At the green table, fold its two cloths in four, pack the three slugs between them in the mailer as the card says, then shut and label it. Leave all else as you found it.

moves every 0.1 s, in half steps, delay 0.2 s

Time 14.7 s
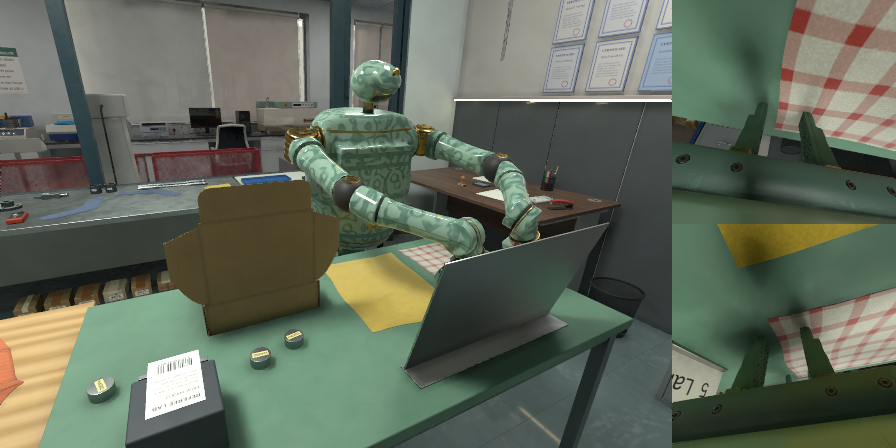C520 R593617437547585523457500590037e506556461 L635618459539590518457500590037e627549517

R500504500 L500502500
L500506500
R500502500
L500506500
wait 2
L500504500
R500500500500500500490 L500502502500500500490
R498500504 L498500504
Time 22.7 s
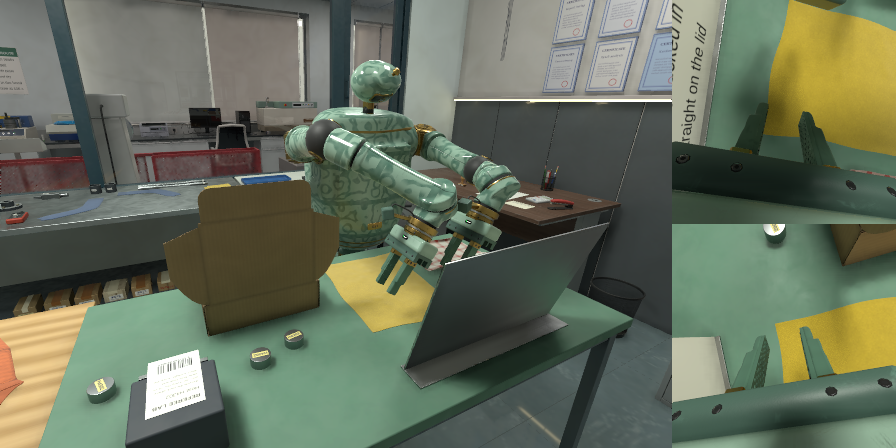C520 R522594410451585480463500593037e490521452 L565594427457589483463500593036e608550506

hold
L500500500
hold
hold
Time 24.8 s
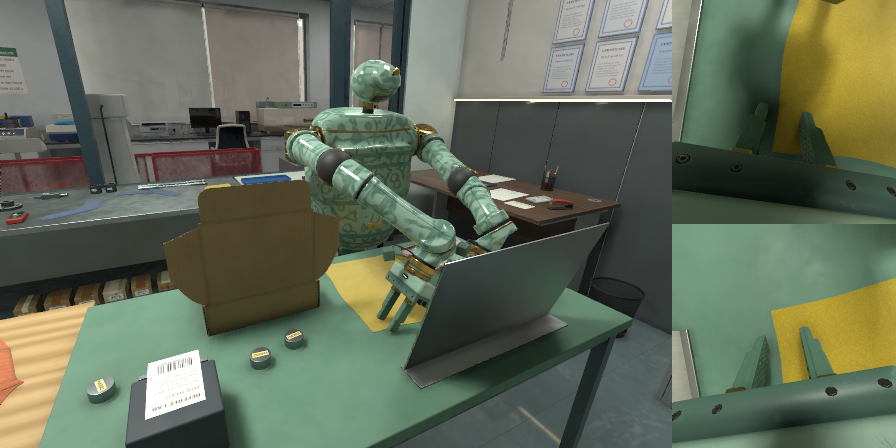C520 R523616407450584480463500593027e496538453 L566618424456588483463500593027e596558505

R495500510 L497502510
R495500510500500500491 L495502512500500500491
R495500512 L495502512
R495500512500500500495 L497502512500500500495
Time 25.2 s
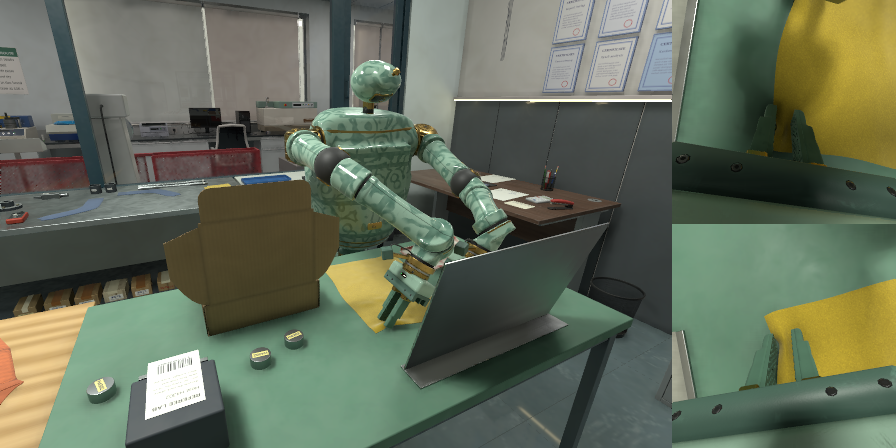C520 R522616409451585480463500593008e495537453 L566618426456588482463500593008e599560507

R495500512 L495502512
R495500510 L497502512
R495500508 L497502508
hold
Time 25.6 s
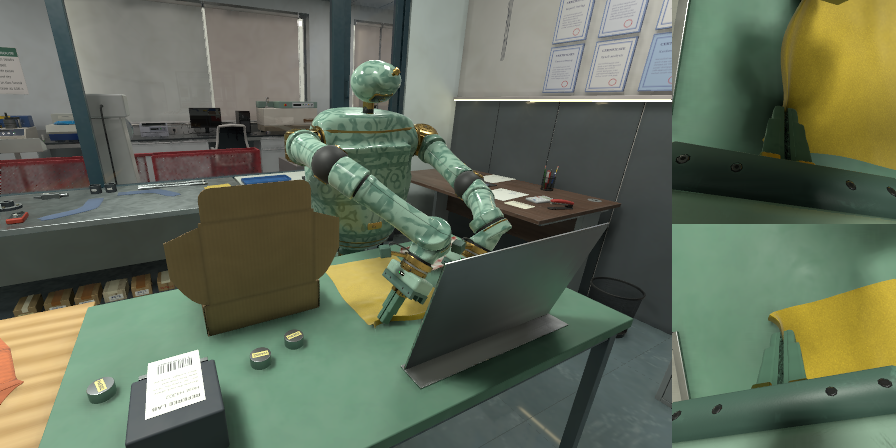C520 R522616411451585480463500593003e493535452 L565618428456588482463500593002e602562508

L500502502500500500490
hold
hold
R493466518 L493468520
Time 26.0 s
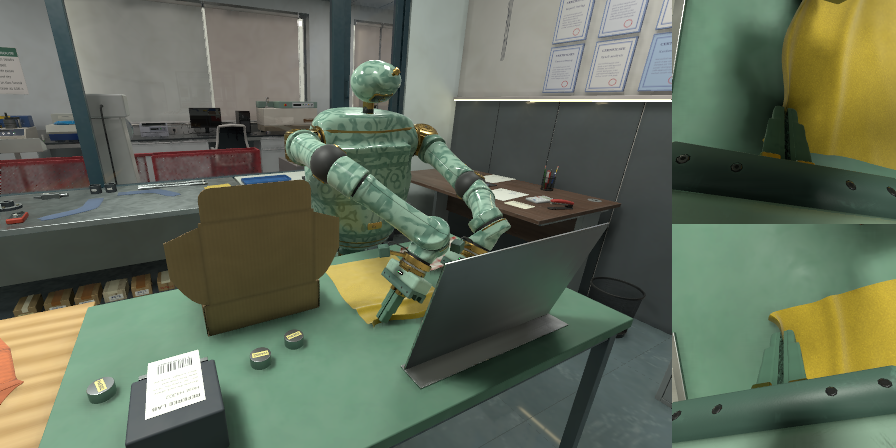C520 R521616411451585480463500593003e493535452 L565618428456588482463500593002e603562509

R485432537 L487434539
R478420557 L480422559e571478523
R473432570 L475434572502500500500
R469448578 L473450580
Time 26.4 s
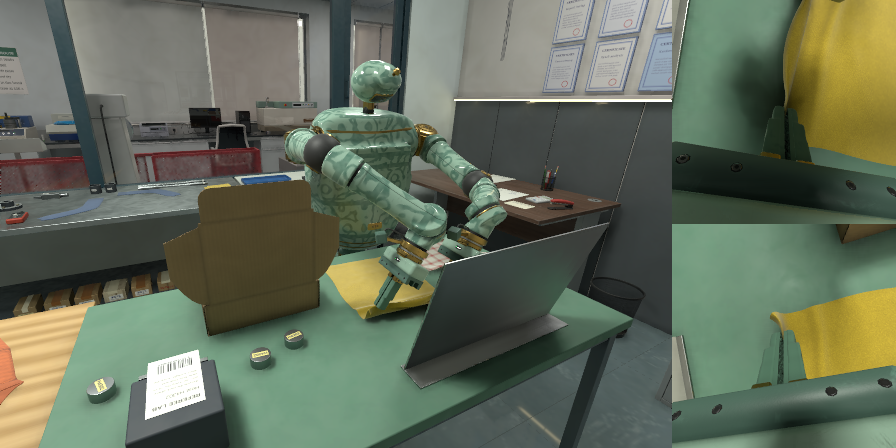C520 R519606418451585479462501593003e486525451 L562608435457588481462501593002e613560512

R466460584e452462501 L470462584
R464470590e456472501 L468472590
R464478592e466480502 L468480592502502500500
R464488594e470490500 L468490594
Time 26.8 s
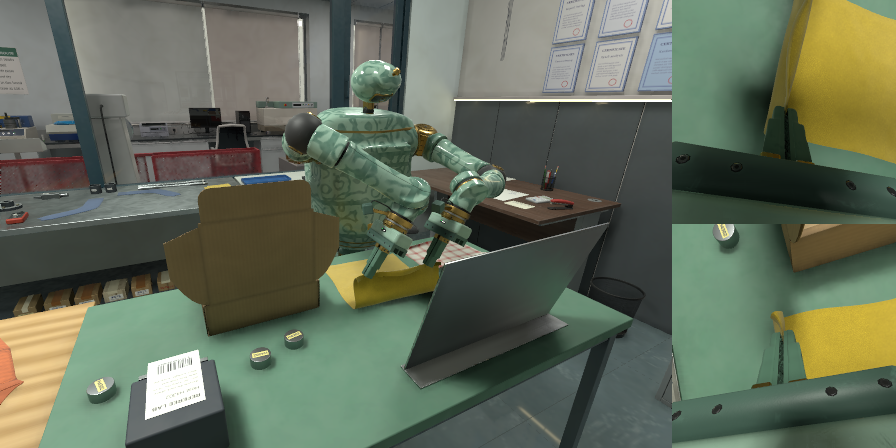C520 R512597435451585479462501593003e476516451 L556599452457588481462501592002e624558518

R464496594 L468498594
R462506594 L468506594
R464512592 L468512592
R464524592 L470526590
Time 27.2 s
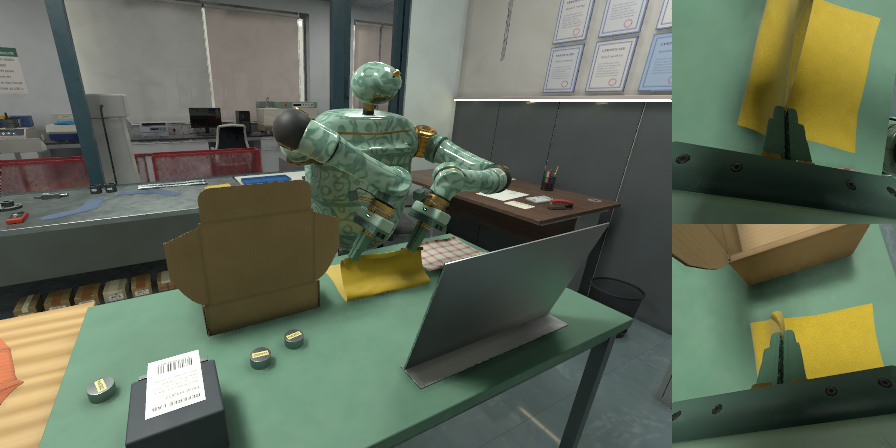C520 R505597454451585479462501593003e471515451 L549599470456588481462501593002e630559523

R464534586 L472536584
R469544572 L475546572
R476552561 L480552561e494542526
R481556547 L485556547e492544530
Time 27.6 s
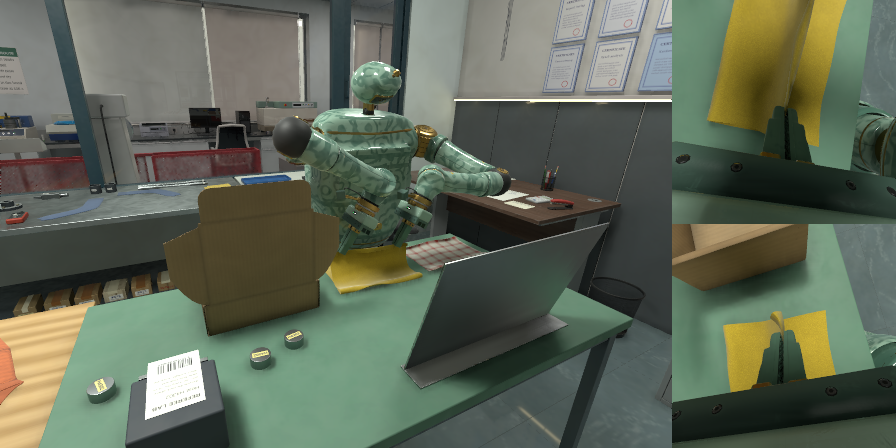C520 R499603472451585480463501593003e472522449 L542606487456588482463501593002e631565527

R486554535500500500528 L490554533500500498528
R491538521 L495536520
L499514508
hold
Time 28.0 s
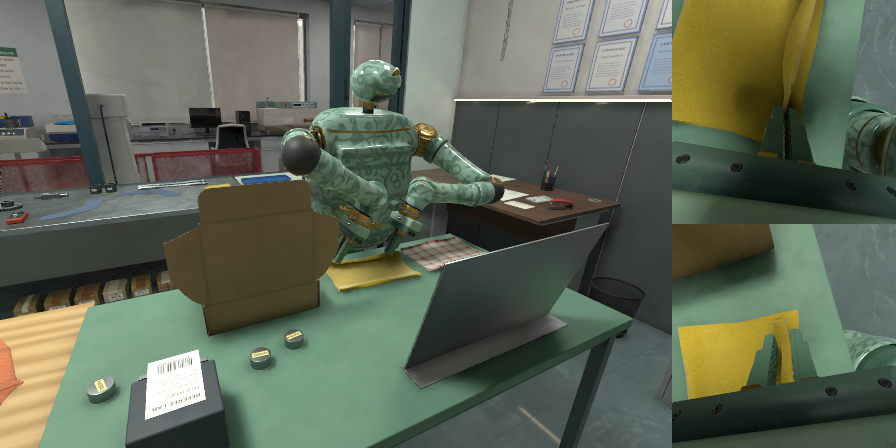C520 R496614479451585480463500593031e477531449 L540616495457588482463501593030e630572532

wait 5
L500498500
hold
hold
hold
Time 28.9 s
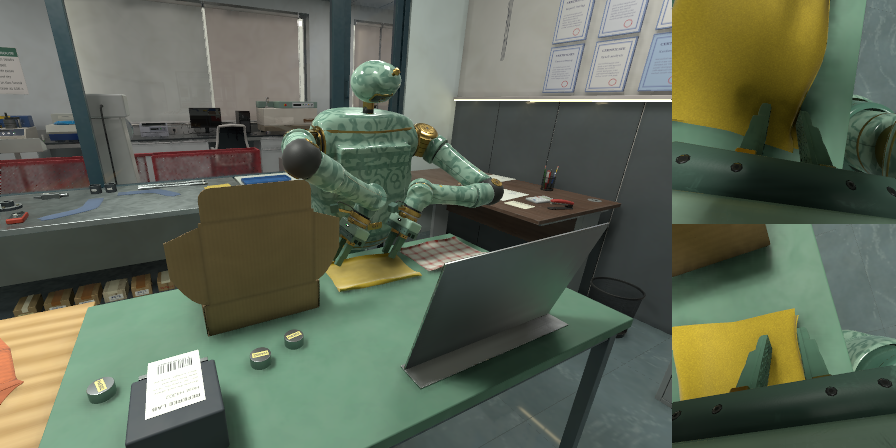C520 R496614479451585480463500593031e476532449 L540616495457588482463501593030e630572532

R520464499500498500500e508484503 L520466499500502500500
R540434495502492500505 L543436493500506496503
R542432479504480500500 L554438472501516490500
R531450462504468500504 L554458449501524484503
R521460449504462500500 L551470433501530482500
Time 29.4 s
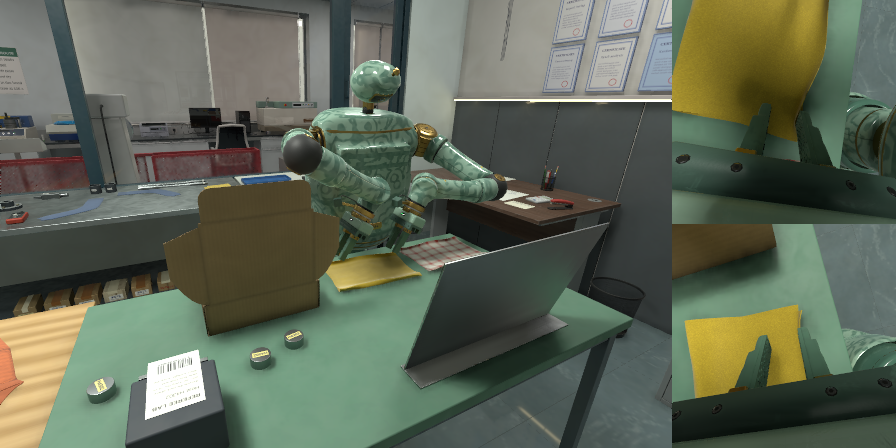C520 R501605478452585479459500591036e478524449 L546608493458589483466501594033e635563531

R521464449504462500503 L551472429499532482500
R523466453504462498500 L553472429499532480500
R525470460506462498500 L555474432499532480504
R524474466506462498500 L553474429499532480500
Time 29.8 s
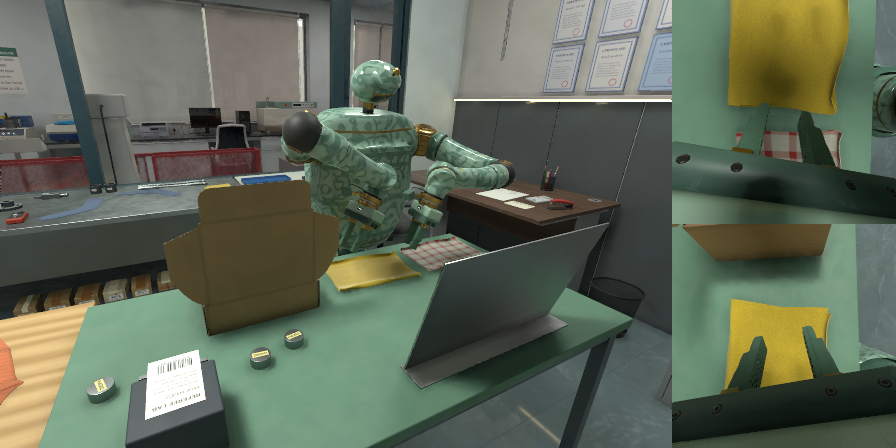C520 R506597468459586469436497577043e476513452 L557602480467594492487504599034e633553524

R524480474504462498500 L553474429499532480500
R523484480504460498500 L553474429499530480500
R525486486504460498500 L553474429499530480504
R525488490504462498500 L555474428497532478500
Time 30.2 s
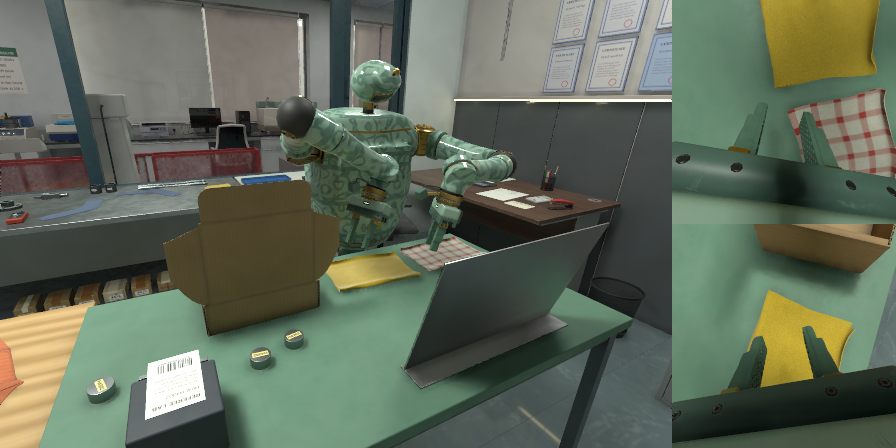C520 R511592461469588463417495556043e473507453 L568596465479598499511503599038e627545517

R527490492504462498500 L555472428497532478500
R527492492506462498500 L555472428497530480500
R527490492506462498500 L551476431497528482500
R525490492504462498500 L531484456499518486500
